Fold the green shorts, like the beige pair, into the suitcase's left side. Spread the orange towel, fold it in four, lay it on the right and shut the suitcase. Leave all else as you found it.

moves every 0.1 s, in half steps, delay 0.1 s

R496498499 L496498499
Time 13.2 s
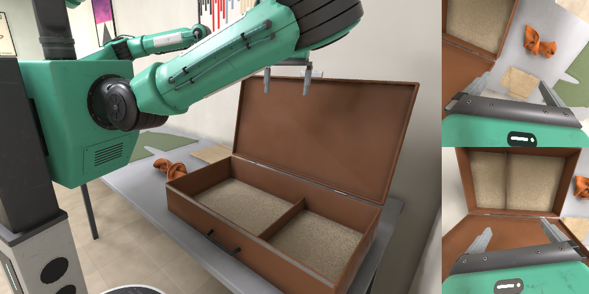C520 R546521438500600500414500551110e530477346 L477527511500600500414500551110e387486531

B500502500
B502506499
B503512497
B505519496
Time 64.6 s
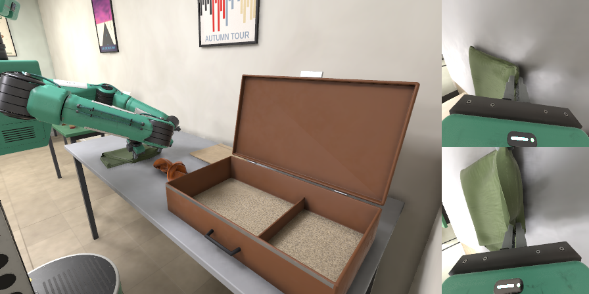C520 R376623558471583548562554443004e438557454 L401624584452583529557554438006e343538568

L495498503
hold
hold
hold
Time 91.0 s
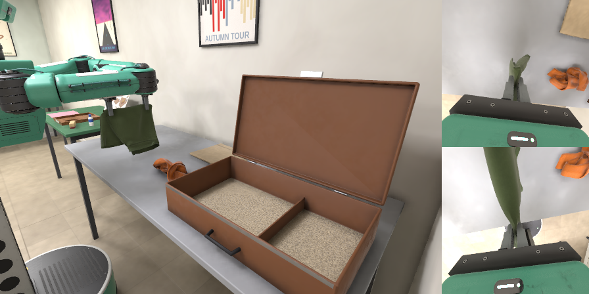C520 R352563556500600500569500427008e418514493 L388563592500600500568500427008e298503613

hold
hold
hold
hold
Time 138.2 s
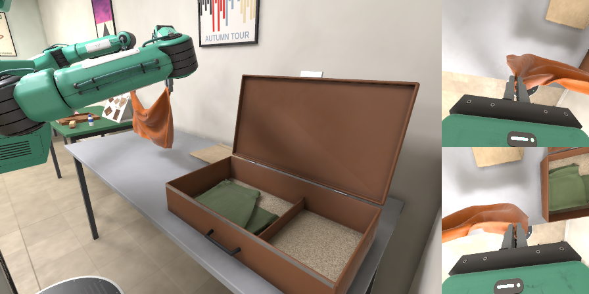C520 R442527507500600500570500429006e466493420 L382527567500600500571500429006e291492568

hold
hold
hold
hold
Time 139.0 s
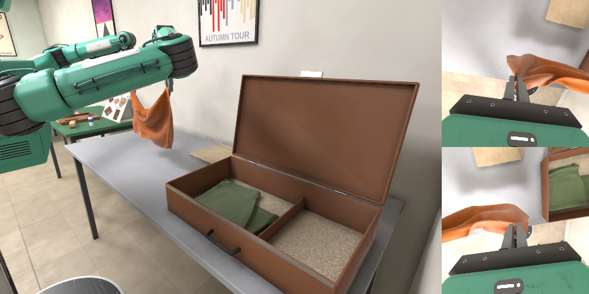C520 R442527507500600500570500429006e466493420 L382527567500600500571500429006e291492568

hold
hold
hold
hold
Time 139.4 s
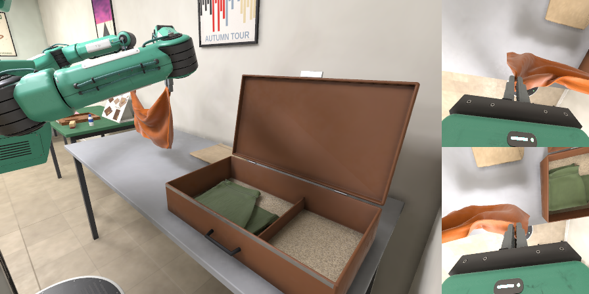C520 R442527507500600500570500429006e466493420 L382527567500600500571500429006e291492568

hold
hold
hold
hold
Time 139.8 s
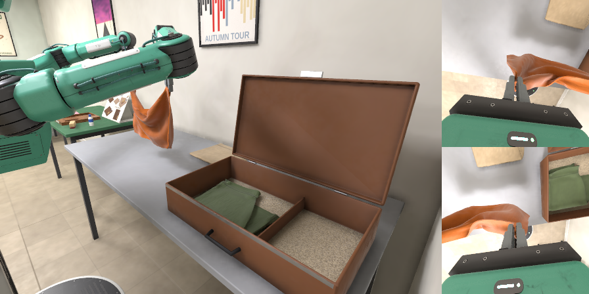C520 R442527507500600500570500429006e466493420 L382527567500600500571500429006e291492568

hold
hold
hold
hold
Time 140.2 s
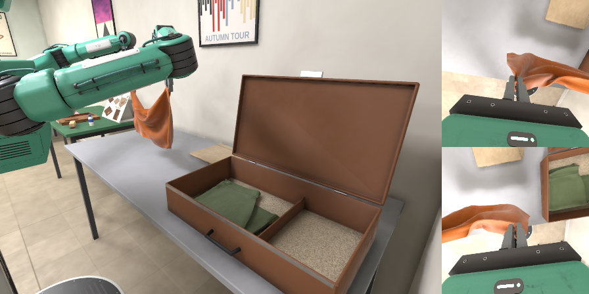C520 R442527507500600500570500429006e466493420 L382527567500600500571500429006e291492568

hold
hold
hold
hold
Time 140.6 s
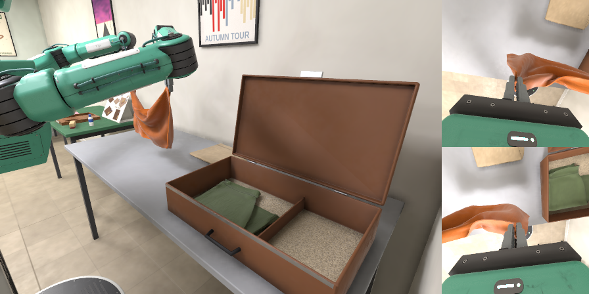C520 R442527507500600500570500429006e466493420 L382527567500600500571500429006e291492568

hold
hold
hold
hold
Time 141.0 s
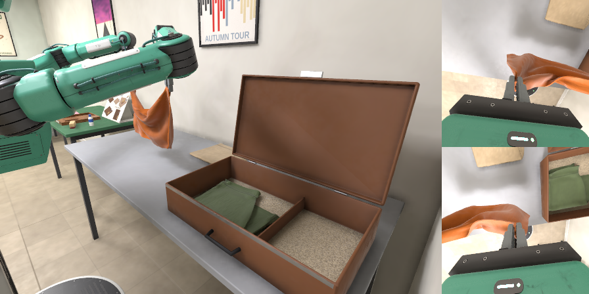C520 R442527507500600500570500429006e466493420 L382527567500600500571500429006e291492568

hold
hold
hold
B500503500
B500511500
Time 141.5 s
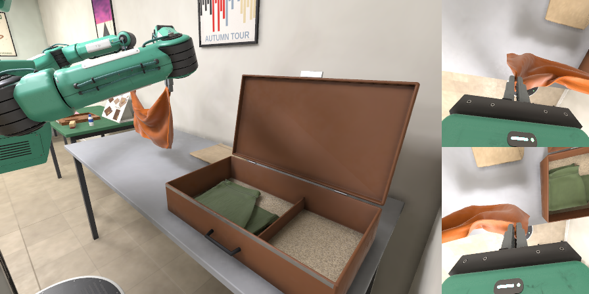C520 R442527507500600500570500429006e466493420 L382527567500600500571500429006e291492568

B500522500
B499532500
B499542501
B499550501
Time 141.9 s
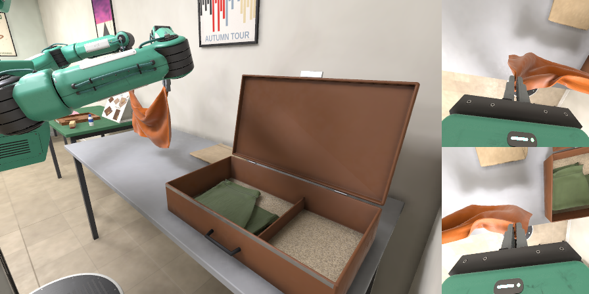C520 R437527512499600500570501429006e460493426 L377527572500600500571500429006e285492574

B499556500
B499561500
R501498496500500498500 B499566500
B499567501
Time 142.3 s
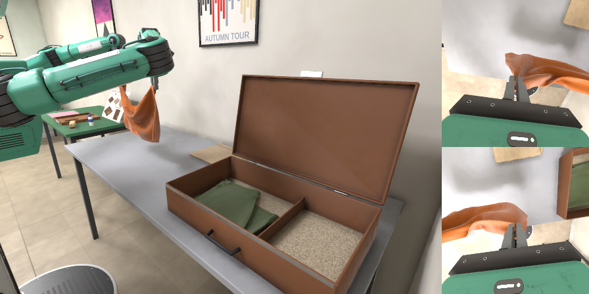C520 R419527530500600500571500429006e443493443 L359527589500600500571500430006e268492591

B499569501
B499568501
B499564500
B499561501
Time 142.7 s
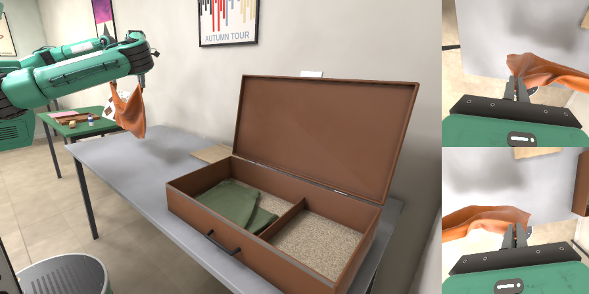C520 R397527551501600500571500429006e422493463 L337527611500600500571499430006e247492611

B499556501
B499547500
B500539500
B500530500
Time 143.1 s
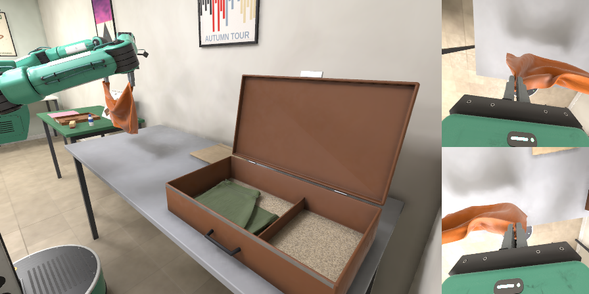C520 R378527569501600500571499429006e402493483 L318527629501600499571499430006e227492631

B500520500
B500510501
hold
hold
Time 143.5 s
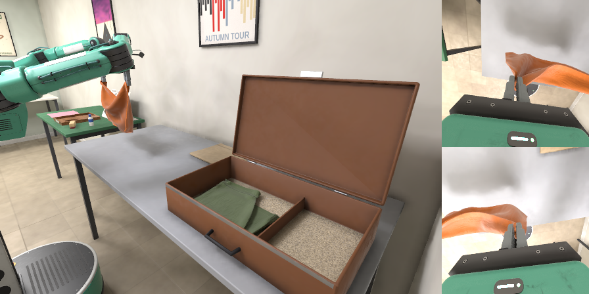C520 R373527575501600500571500430006e398493487 L313527634500600500571499430006e223492635

hold
hold
hold
hold
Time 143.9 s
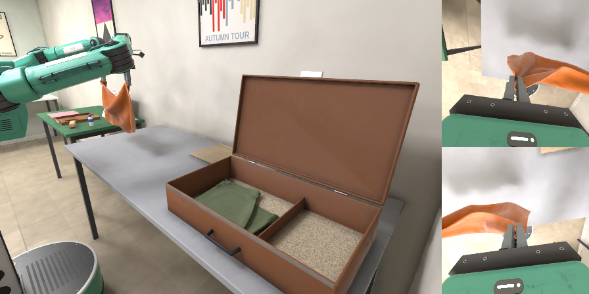C520 R374527574500600500571500430006e398493487 L313527634500600500571500430006e222492634

hold
hold
hold
hold
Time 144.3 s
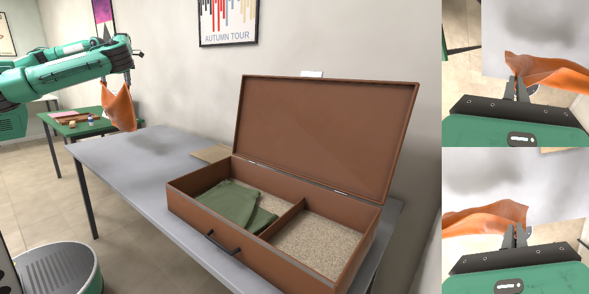C520 R374527574500600500571500430006e398493487 L313527634500600500571500430006e222492635

hold
R499498496 L499498496
R499500485 L496500489
R497502475 L492502480
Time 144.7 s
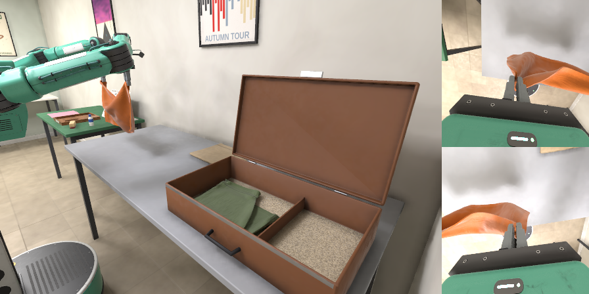C520 R374527574500600500571500430006e398493486 L313527634500600500571500430006e222492635

R498504461 L488504471
R498506451 L486504462
R498508440 L485506456
R498508434 L484508452
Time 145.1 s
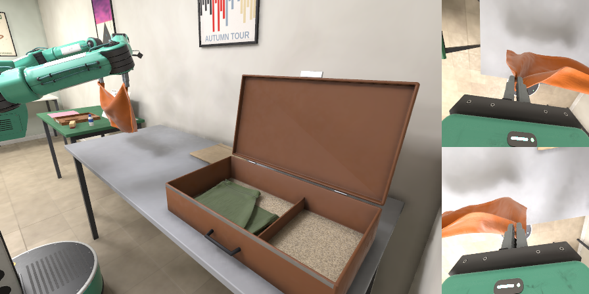C520 R373528566501600500571500430006e402494478 L311528627500600500571500430006e220492635

R498508434 L482508451
R498508434 L480508451
R496508434 L480508451
R496508434 L482510449500502500500
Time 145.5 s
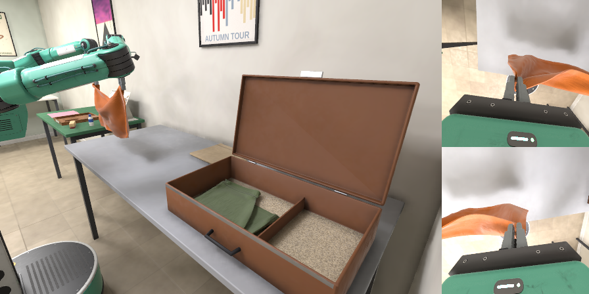C520 R373530554501600501571500430006e404496469 L308530619500600500571500430006e218493635

R498510434 L482508449
R498510434 L482508451
R496508442500502502500 L482508457e498494498
R496504450 L485506464
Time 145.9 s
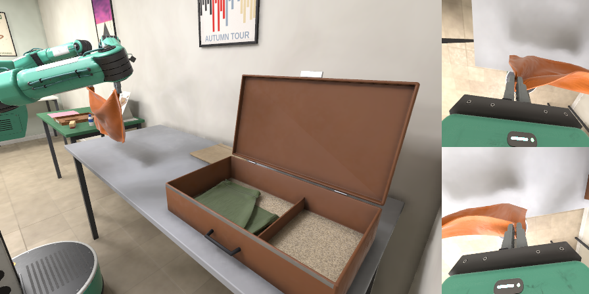C520 R372533538501600501571500429006e407499453 L304533607500600500571500429006e216493635

R498502463 L487504473
R499502475 L492502480
R499502487 L494500489
hold
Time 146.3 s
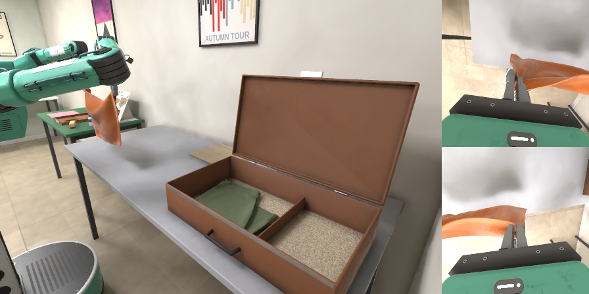C520 R372534531500600501570500429006e407500448 L302534602500600500571500429006e216492634

L498498500
hold
hold
hold
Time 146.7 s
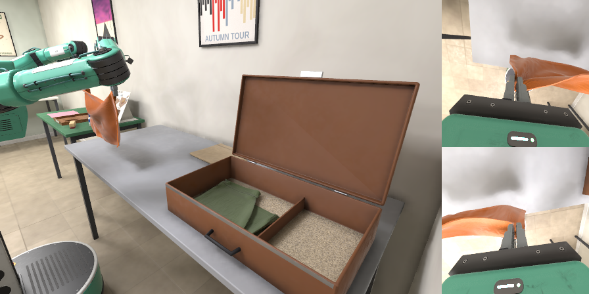C520 R372534531500600500570500429006e407500448 L302534602500600500571500429006e216492635

L498498500
R496496499
hold
hold
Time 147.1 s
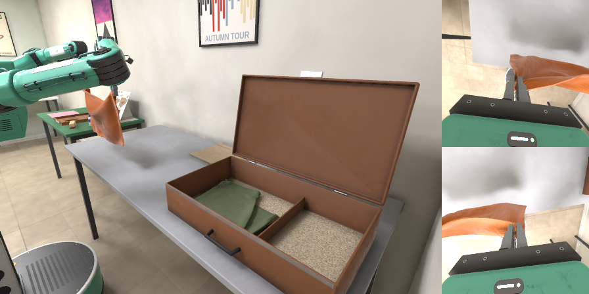C520 R372534531500600500570500429006e407500448 L302534602500600500571500429006e216492635

hold
hold
hold
hold
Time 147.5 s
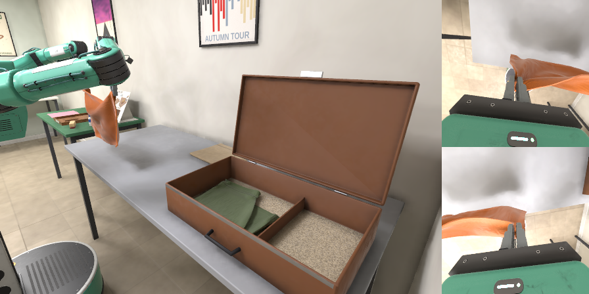C520 R372534531500600500570500429006e407500448 L302534602500600500571500429006e216492634

hold
hold
hold
hold
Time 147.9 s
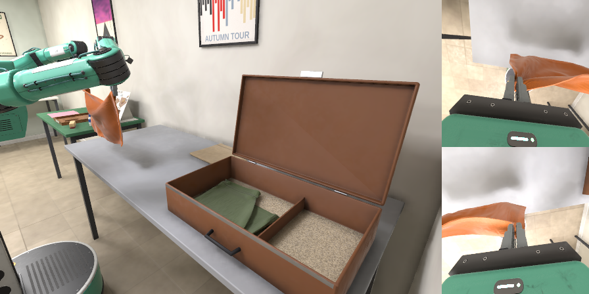C520 R372534531500600500570500429006e407500448 L302534602500600500571500429006e216492634

hold
hold
hold
hold
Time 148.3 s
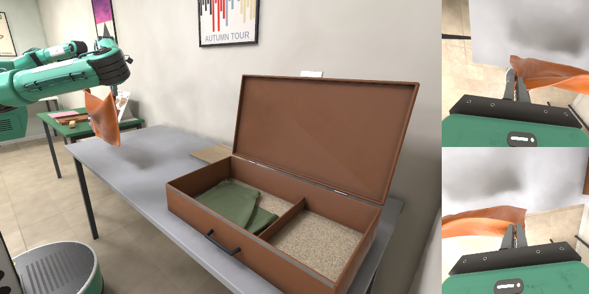C520 R372534531500600500570500429006e407500448 L302534602500600500571500429006e216492635

hold
hold
hold
hold
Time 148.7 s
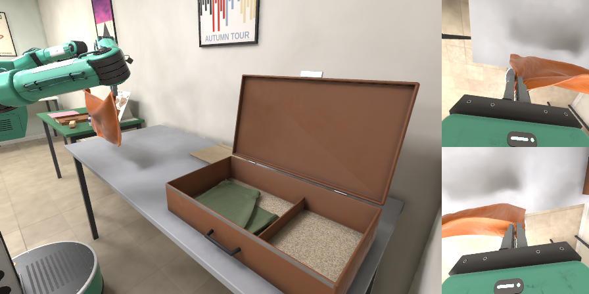C520 R372534531500600500570500429006e407500448 L302534602500600500571500429006e216492635

hold
hold
hold
hold
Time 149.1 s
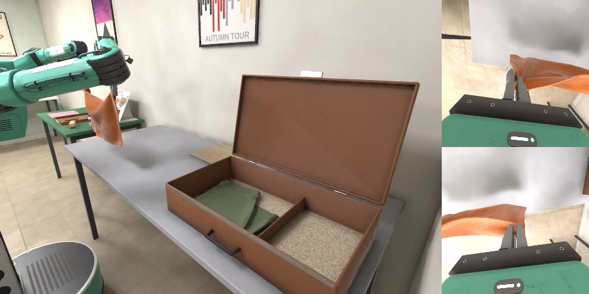C520 R372534531500600500570500429006e407500448 L302534602500600500571500429006e216492635

hold
hold
hold
hold
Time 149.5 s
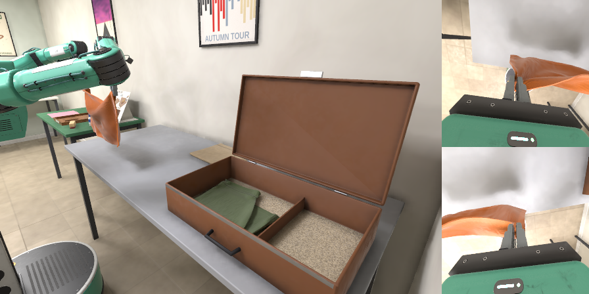C520 R372534531500600500570500429006e407500448 L302534602500600500571500429006e216492635

hold
hold
hold
hold
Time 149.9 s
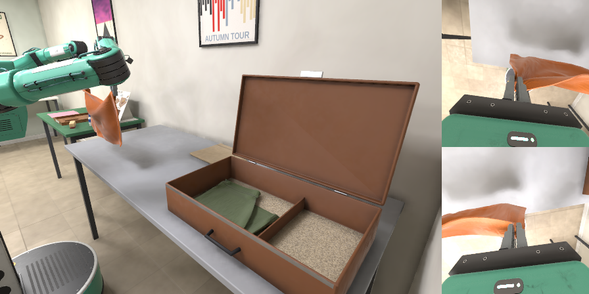C520 R372534531500600500570500429006e407500448 L302534602500600500571500429006e216492635

hold
hold
hold
hold
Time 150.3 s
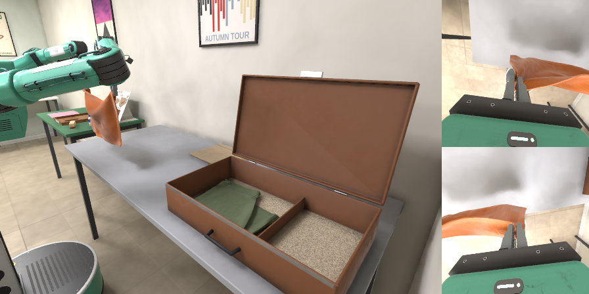C520 R372534531500600500570500429006e407500448 L302534602500600500571500429006e216492635

hold
hold
hold
hold
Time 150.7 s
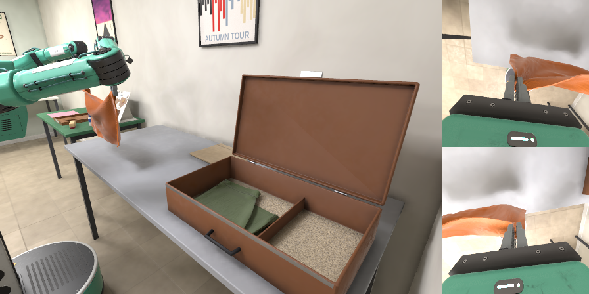C520 R372534531500600500570500429006e407500448 L302534602500600500571500429006e216492635

hold
hold
hold
hold
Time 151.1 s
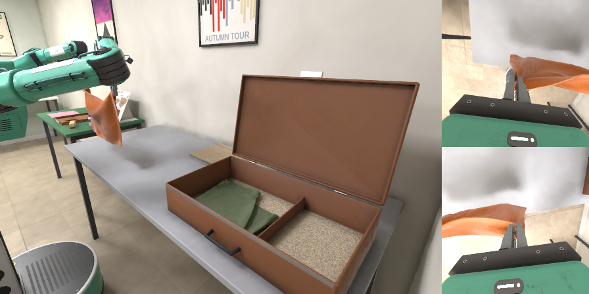C520 R372534531500600500570500429006e407500448 L302534602500600500571500429006e216492635

hold
hold
hold
hold
